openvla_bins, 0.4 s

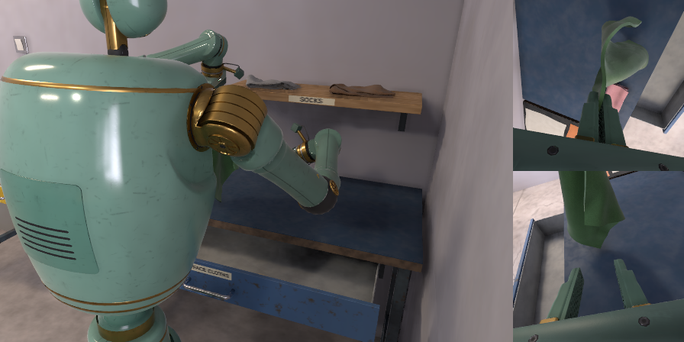R 45 -12 1254, -79 32 52, 42 -32 85, 39. L -143 -203 1271, -6 80 60, -35 55 -76, 3. Base. Camera 1390, 2 -93 -36

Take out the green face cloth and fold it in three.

128 128 128 128 128 128 90 128 128 128 128 128 128 9 128 128 128
